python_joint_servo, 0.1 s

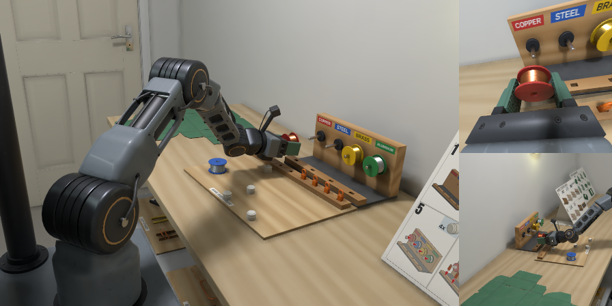R joints -39 53 81 -123 44 -39, 663 342 879, 97 3 -23, 3 -100 0, 54. Torso joints 402. Base. Camera -4 -639 1314, 40 84 -37, 90 -43 2
arm.servo_j([-0.675, 0.918, 1.416, -2.140, 0.769, -0.678])
arm.gripper.move(0.054)
torso.move(0.402)
base.move(0.000, 0.000, 0.000)

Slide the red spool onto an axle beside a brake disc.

arm.servo_j([-0.668, 0.936, 1.387, -2.149, 0.768, -0.681])
arm.gripper.move(0.044)
